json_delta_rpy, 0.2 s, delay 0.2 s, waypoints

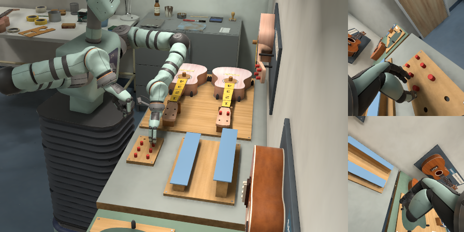R 382 -434 287, 0 0 -100, 97 -25 0, 0, tips 17 37 67, 15 39 104, 5 37 62. L 382 -173 40, 0 0 -100, -30 95 0, 31, tips 12 -18 104, 20 -61 106, 5 -61 106. Base. Camera 893 -1485 934, -27 83 -49, 95 32 2

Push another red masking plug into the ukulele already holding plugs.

{"right": {"position": {"x": -0.7, "y": -0.1, "z": 0.2}, "rotation": {"roll": 0.0, "pitch": -0.2, "yaw": 0.2}, "thumb": {"thumb_x": 0.0, "thumb_y": 0.1, "thumb_z": -0.3}, "index": {"index_x": -0.9, "index_y": 2.1, "index_z": 0.2}, "middle": {"middle_x": 0.1, "middle_y": 0.4, "middle_z": -0.2}}, "left": {"position": {"x": 0.1, "y": -0.8, "z": -4.5}, "rotation": {"roll": 0.0, "pitch": -0.1, "yaw": 0.0}, "thumb": {"thumb_x": 0.2, "thumb_y": -0.9, "thumb_z": -0.1}, "index": {"index_x": 0.0, "index_y": -0.1, "index_z": 0.0}, "middle": {"middle_x": 0.9, "middle_y": -0.1, "middle_z": -0.1}}, "base": {"forward": -0.2, "left": 0.7, "turn_left": 0.0}}
